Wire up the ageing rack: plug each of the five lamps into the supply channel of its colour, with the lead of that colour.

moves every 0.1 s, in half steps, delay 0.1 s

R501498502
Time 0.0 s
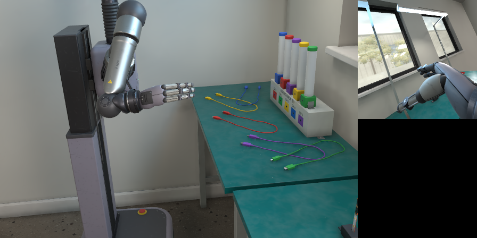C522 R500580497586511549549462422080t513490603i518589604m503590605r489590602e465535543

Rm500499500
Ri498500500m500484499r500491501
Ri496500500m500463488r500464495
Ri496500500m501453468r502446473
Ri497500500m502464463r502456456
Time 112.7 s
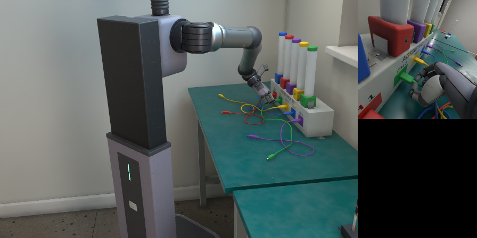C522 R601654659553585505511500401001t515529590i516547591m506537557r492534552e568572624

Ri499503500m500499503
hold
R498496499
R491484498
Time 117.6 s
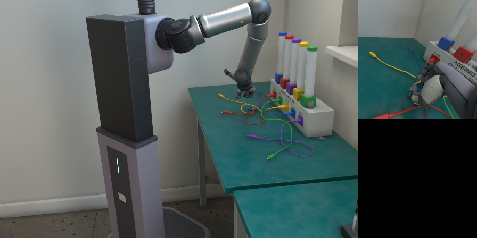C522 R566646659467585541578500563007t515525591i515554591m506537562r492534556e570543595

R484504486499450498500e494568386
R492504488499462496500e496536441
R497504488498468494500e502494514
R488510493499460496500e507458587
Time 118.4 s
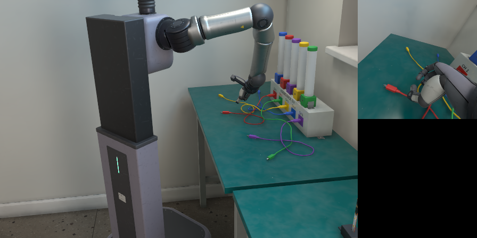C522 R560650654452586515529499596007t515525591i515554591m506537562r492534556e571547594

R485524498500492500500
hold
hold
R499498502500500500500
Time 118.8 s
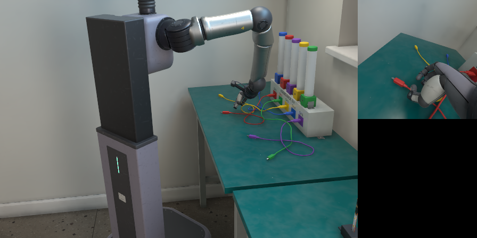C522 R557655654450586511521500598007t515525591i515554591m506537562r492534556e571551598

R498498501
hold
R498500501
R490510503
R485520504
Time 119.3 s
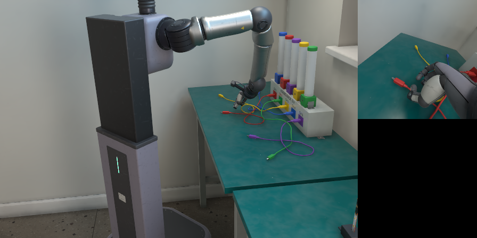C522 R557655654450586511521500598007t515525591i515554591m506537562r492534556e571551598

R478532504
R478536504500502500500
R482536503
R486530504
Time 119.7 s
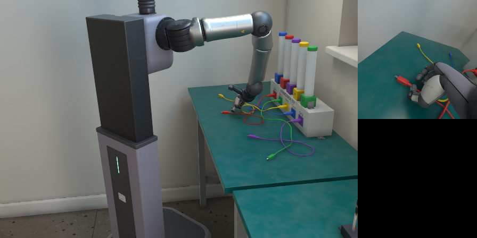C522 R554660654450586511521500598007t515525591i515554591m506537562r492534556e572555598

R492520502
hold
hold
Rt499505500i500496500
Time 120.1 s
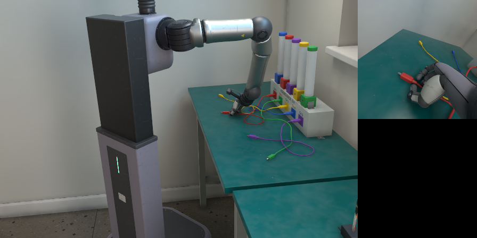C522 R553664655450586511522500598007t515525590i515554591m506537562r492534556e572559599

hold
Ri501495500
Ri501495500
Ri501495500
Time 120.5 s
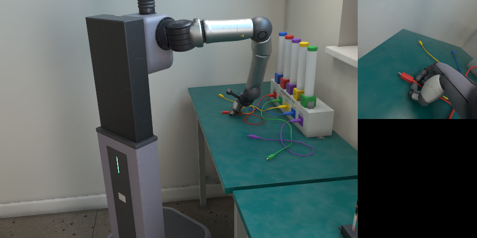C522 R553664655450586511522500598001t515529590i515549592m506537562r492534556e572559599

Rt499502500i500495500
Rt500503500i500497500
Rt500501499i500498499
Rt500504498i501495497m500500499r500500498
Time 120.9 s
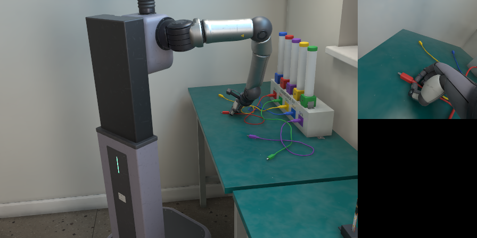C522 R553664655450586511522500598000t515530591i516546592m506537562r492534556e572559599

Rt500507497i501493496m500500497
R498500501r500500497
R498494501m500500497
R498488501m500500497r500500498
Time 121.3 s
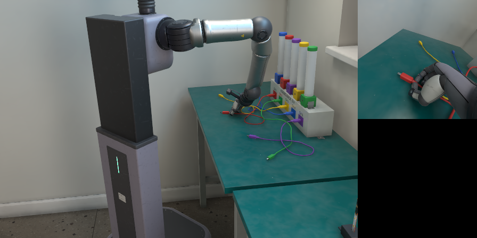C522 R553664655450586511522500598000t515531590i516545591m506537559r492534553e572559599

R500480500t500505497i501495497r500500498
R502472499t500503498i501496498m500500497r500500498
R502468499t500503499i500497499r500500498
R502470499r500501498
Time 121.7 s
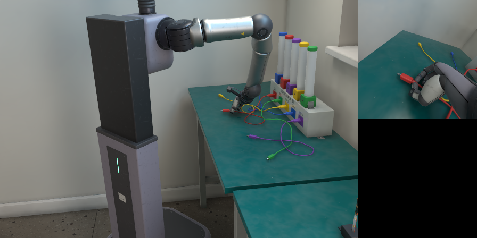C522 R553660654450586511521500598000t515530590i516545592m506537555r492534551e572556598

R502480499
Ri501496498m500500501
hold
hold
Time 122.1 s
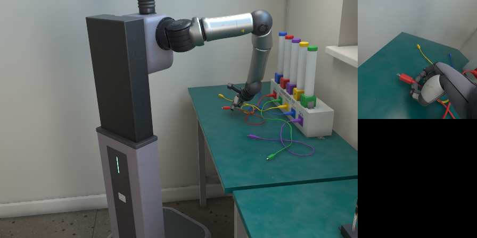C522 R553658654450586511522500598000t515530591i516545592m506537556r492535549e571553598

hold
hold
Re497492521
R498494501
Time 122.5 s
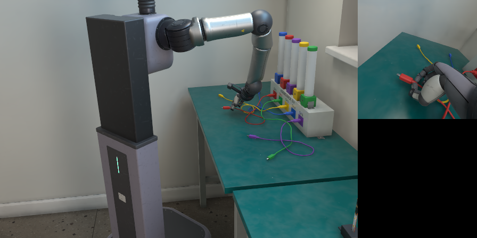C522 R553658654450586511521500598000t515530591i516545592m506537556r492535549e571553599

R499480502e494472524
R499458502e493456504
R504428501499504498500
R512406499498512499500
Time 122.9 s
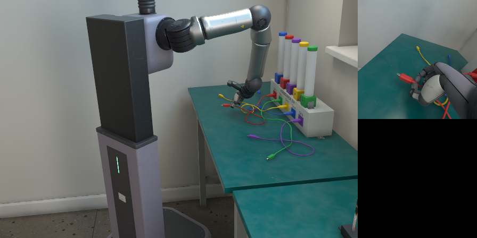C522 R554652655450586512522500598000t515530591i516545592m506537556r492535549e570546600

R536400494498530499500
R556406493497548497500e477434413
R571426493499558496500r500500501e481466391
R571444493498560499500e484486401
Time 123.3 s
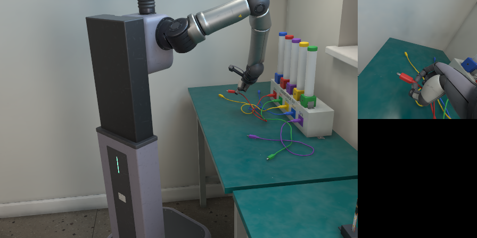C522 R563636654456587522544500590000t514530591i516545592m506537556r492535549e566534588

R569460496498562501500e483472469
R572472497496566499500
R577482502495572497500
R579490501495576495500
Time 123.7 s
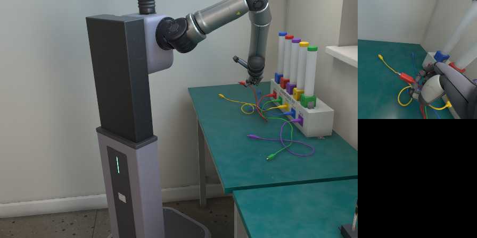C522 R573630654464587534571501571000t514530591i516545592m506537556r492535550e564530585

R571496502497578497500
R561500502497576497500t501505498i501495498m500501499r500500499
R549502503498576499500t501506497i501495497m500501498r500501498
R538504504498576499500i501494496
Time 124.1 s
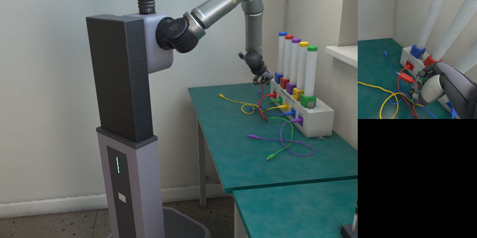C522 R586630654483588544594502533000t515530591i516545592m506537555r492535550e560523603

R528502505498576499500t501507497i501493496m500500498r500501498
R518502505498576499500
R512502507499576498500
R506502507499576498500
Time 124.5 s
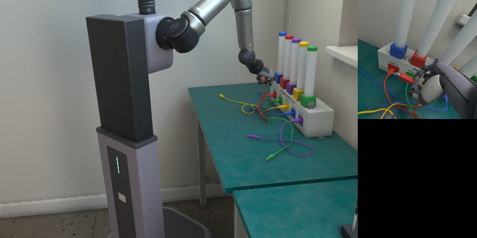C522 R592631655503589545599502490000t515531591i518544592m506538553r492536547e553521622

R502502506499578498500
R495500505499578498500e404524605
R492500508499576498500e427524576
R490502509501576498500e477518531
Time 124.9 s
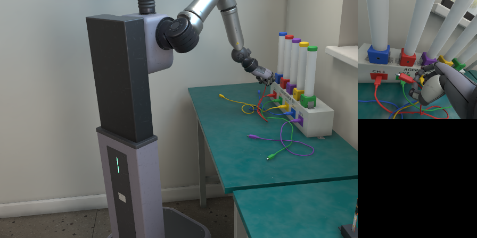C522 R593631656524589539585500447000t515531591i518544592m506537553r492536547e539523641

R489504507500576500500e516516500
R488506503500576500500e534520489
R486506504499576502500e537530492
R483504507499576502500t500505497i498495497
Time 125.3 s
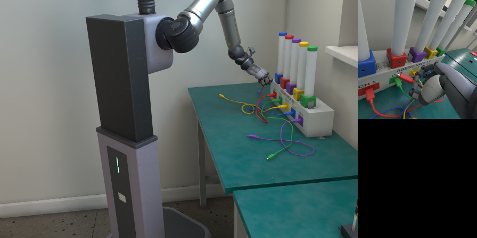C522 R593632657541588523550500413000t515531591i518544592m506537553r492536547e539528644

R489504507499576502500t500504498i498497498m500500501
R502506508500572500500r500499501
R519506507500558500500m500500502r500499502
R533506506500536500500
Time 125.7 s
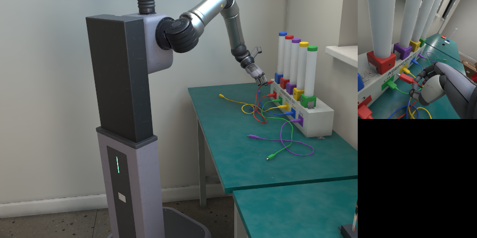C522 R592633658546589506514500401000t514530591i516545592m506537554r492536548e543533643

R532502504
hold
R506498500
hold
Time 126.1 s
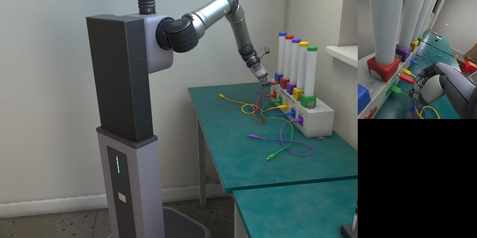C522 R597633659546589501502500400000t514530591i516545592m506537555r492535549e547539643

hold
R499500498499504498500
R499502498499510498500
R499502498499514496500
R502502499501512496500
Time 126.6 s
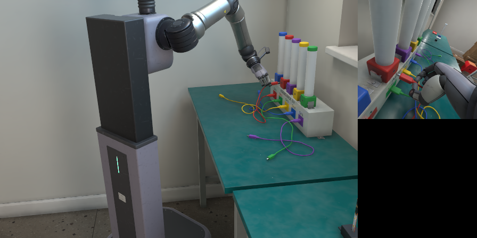C522 R597634658546589499499500400000t514530591i516545592m506537555r492535549e548541643

R500502500501508496500
hold
R498498499
hold
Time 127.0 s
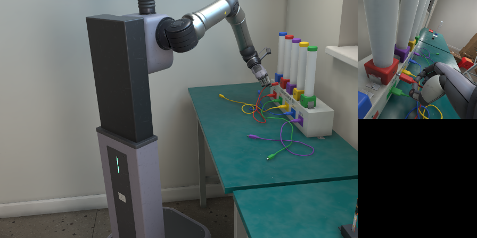C522 R598634658548588497495500400000t514530591i516545592m506537555r492535549e548542643

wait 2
R500498500
R502498499501502502500
R504498499
R506498500
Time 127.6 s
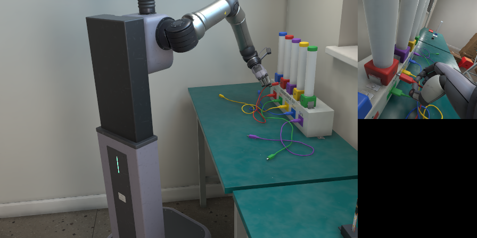C522 R598634658548588497494500400000t514530591i516545592m506537555r492535549e548542643

R507496502
R507496502
R507494502
R509492502
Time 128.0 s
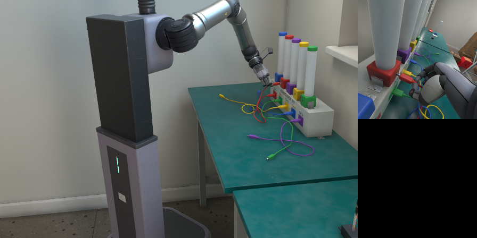C522 R600634658547588497493500400000t514530591i516545592m506537555r492535549e549543643

hold
hold
Rt502505498i501495497
Ri501494497r500500499
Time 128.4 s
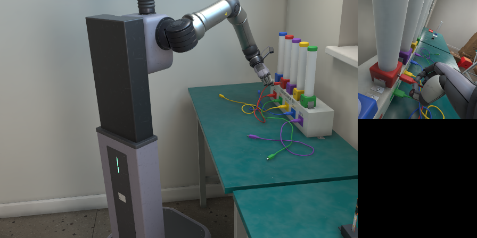C522 R600633659547588497494500400000t513531590i516545592m506537555r492535549e549543643

Rt502506498m500500499
Rt502507497i501493496m500500498r500501498
hold
R504496499
R506496500
R509494502
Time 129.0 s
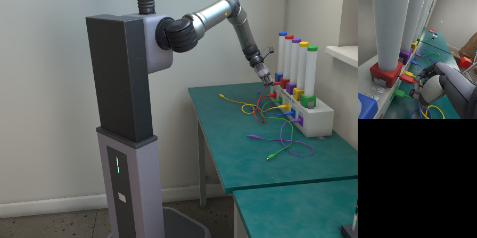C522 R601633659547588497494500400000t513531590i516545592m506537553r492536547e549543643

R513496503
R515496502
R519498501
R519498501
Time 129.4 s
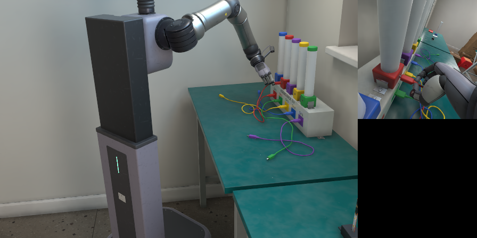C522 R602632659547588497494500400000t512531590i516545592m506537553r492536547e550543642

R517500502
hold
R513498503
hold
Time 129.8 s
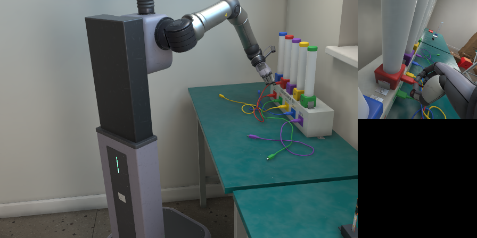C522 R602633659547588497493500400000t512531590i516545592m506537553r492536547e550544642

hold
R504498501
R498498499
R496498499t503504498i501496498m500500502r500499501
Rt503499499i500503499m500500505r500499504
Rt502495500i499508500m499501506r500497506
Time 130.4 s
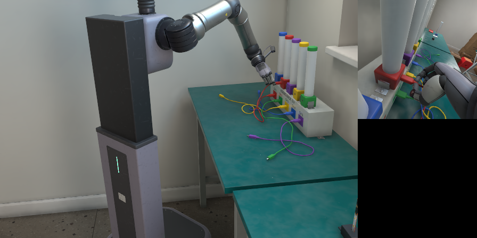C522 R602633659547588497494500400000t513531590i516545592m506537554r492536548e550543642

Rt502495500i499508500m499500505r500498506
Rt501495500m500500502r500499505
Rt501496501m500500502
Rt500498501
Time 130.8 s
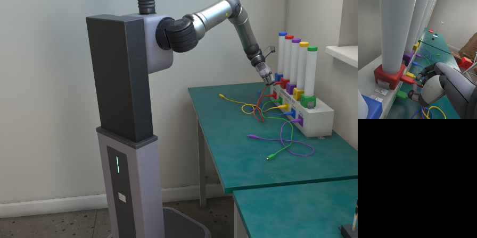C522 R602632659547588497494500400007t515526590i515553592m505537560r492533555e550543642

R496496499t500500501m500499503
R490482501t500501500m500499502
R483468507499496498500
R476460535499480496500e470464512
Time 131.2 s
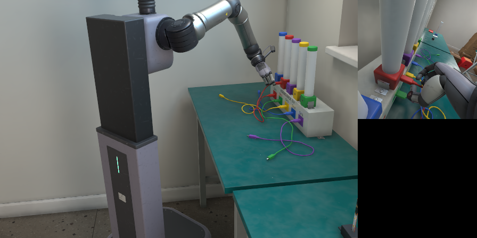C522 R602632659547588497494500400007t515525591i515554592m505537562r492534556e550543642

R475462567500462494500e457468524
R477476597502444491500
R478490612504434491500
R483506614504428493500
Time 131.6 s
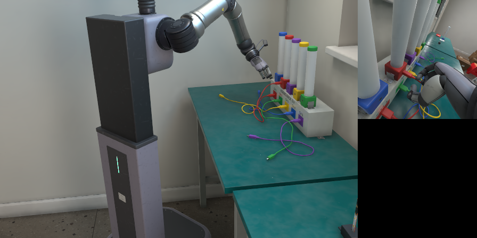C522 R599626669550586506512500401007t515526591i515554592m505536562r492534556e544537645

R486518609505426495500
R488532601503424497500
R488542594501424498500e493528514
R492550585500424500500
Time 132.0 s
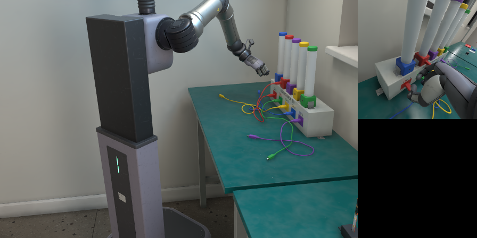C522 R596629688545584529552501415007t515526591i515554592m505536562r492534556e538539650

R496556576500424500500
R501560566498426501500
R505562559498426501500
R510570553496432501500
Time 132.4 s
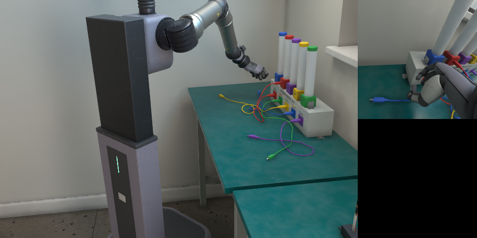C522 R595638703529585545584501446007t515526591i515554592m505536562r492534556e539546652

R515576548496440501500
R512570536498460501500
R509558527
R504534515499492498500
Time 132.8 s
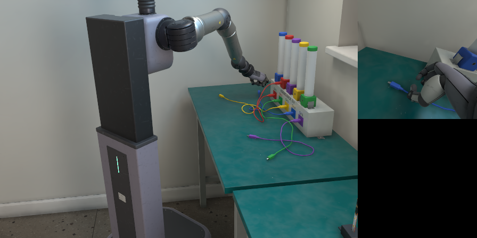C522 R596652712510586550598501480007t515526591i515554592m505536562r492534556e541561652

R502516506
hold
hold
hold
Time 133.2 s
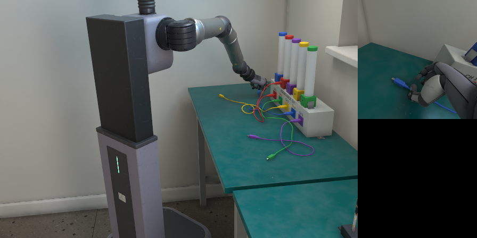C522 R597655714509586550598500482007t515526591i515554592m505536562r492534556e541564652

R500508506
R502518514502500499500
R503530518
R503536518
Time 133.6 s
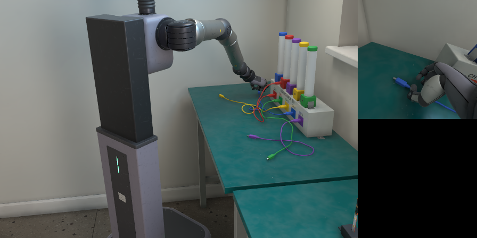C522 R597658715509586551598500482007t515526591i515554592m505536562r492534556e541569651

R500536515
R501530510
R500518506
R499508502
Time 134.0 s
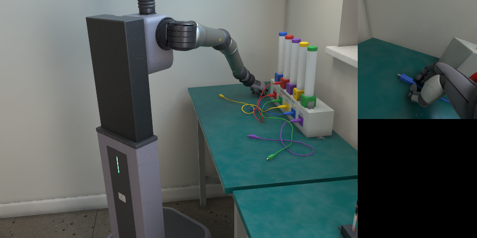C522 R598663718509586551598500482007t515526591i515554592m505536562r492534556e541578650

hold
Rt500503500i501496500
Rt500504500i501495500
Ri500495500
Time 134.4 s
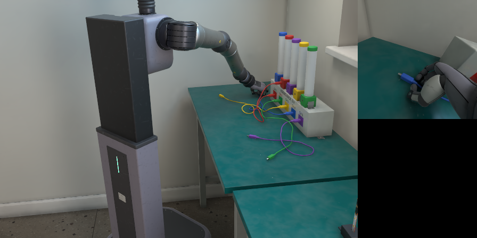C522 R598664718509586551598500482004t515527591i516551592m505536562r492534556e541579650

Ri500495500
Rt499502500i500495500
Rt499502500i500495500
Rt499499499i500499499
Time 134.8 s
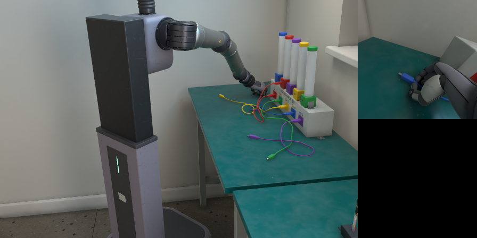C522 R598663718510586551598500482000t515529591i515547592m505536562r492534556e541579650

Rt500502498i501497498m500500499r500500499
Rt500505497i501496497m500500497r500500497
Rt500503499i500498499
Ri500498499m500500497
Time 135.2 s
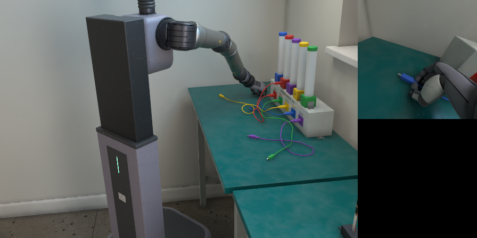C522 R598664718509586551598500482000t515530590i516545591m505537560r492534554e541579650

R499492498m500500497r500500498
R499488498r500500498
R498478499i500497499m500500498
R497470497
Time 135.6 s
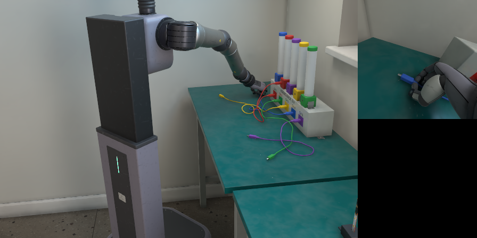C522 R598663717509586551598500482000t515530590i516545591m505537557r492534551e541578650

R497466497r500501499
R497470495
R497480495
R497488497
